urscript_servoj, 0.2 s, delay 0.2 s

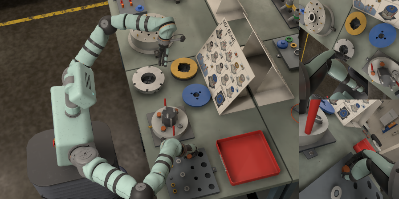R joints 104 78 -97 118 -133 57 -130, 540 -211 912, 0 0 -100, 98 21 0, 21, tips 13 22 104, 17 56 105, 3 55 105. L joints 138 59 -111 70 -86 129 -111, 522 169 1148, -26 -68 -69, 4 -72 69, 81, tips 13 10 103, 18 -89 104, 3 -90 105. Torso joints 181. Base. Camera 281 -1041 2545, 8 59 -80, 97 -22 -7
servoj([1.8162, 1.3674, -1.7006, 2.0654, -2.3283, 0.9945, -2.2616]) # right
rq_move(189) # right
set_thumb([0.013, 0.022, 0.104]) # right
set_index([0.017, 0.056, 0.105]) # right
set_middle([0.003, 0.055, 0.105]) # right
servoj([2.4057, 1.0270, -1.9287, 1.2182, -1.4953, 2.2485, -1.9295]) # left
rq_move(0) # left
set_thumb([0.013, 0.010, 0.103]) # left
set_index([0.018, -0.089, 0.104]) # left
set_middle([0.003, -0.090, 0.105]) # left
set_torso([0.181])
set_base([0.000, 0.000, 0.0000])

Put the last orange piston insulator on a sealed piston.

servoj([1.8235, 1.3762, -1.6977, 2.0642, -2.2976, 0.9816, -2.2997]) # right
rq_move(245) # right
set_thumb([0.013, 0.032, 0.102]) # right
set_index([0.018, 0.050, 0.104]) # right
set_middle([0.003, 0.053, 0.104]) # right
servoj([2.4065, 1.0277, -1.9286, 1.2190, -1.4954, 2.2487, -1.9292]) # left
set_thumb([0.013, 0.011, 0.103]) # left
set_base([0.000, 0.000, -0.0003])
